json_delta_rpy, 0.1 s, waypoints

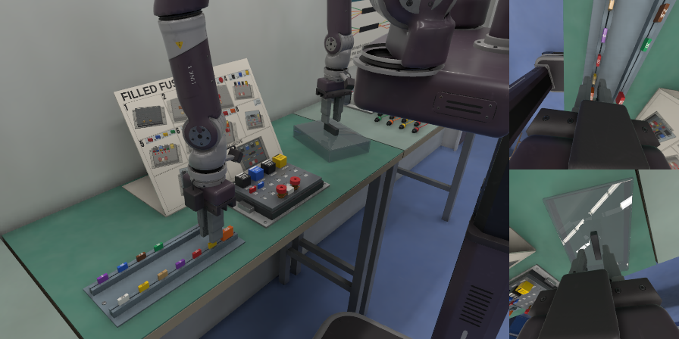R 345 -269 91, -1 0 -100, -49 -87 0, 32. L 323 334 57, 0 -1 -100, 99 -16 0, 16. Base. Camera -96 810 554, 48 -72 -49, -83 -56 1

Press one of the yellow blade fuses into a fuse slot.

{"right": {"position": {"x": 0.0, "y": -0.4, "z": -0.2}, "rotation": {"roll": -0.2, "pitch": 0.4, "yaw": 0.0}}, "left": {"position": {"x": 0.7, "y": -0.4, "z": 0.0}, "rotation": {"roll": 0.3, "pitch": -0.1, "yaw": -0.6}}, "base": {"forward": 0.0, "left": 0.3, "turn_left": 0.0}}
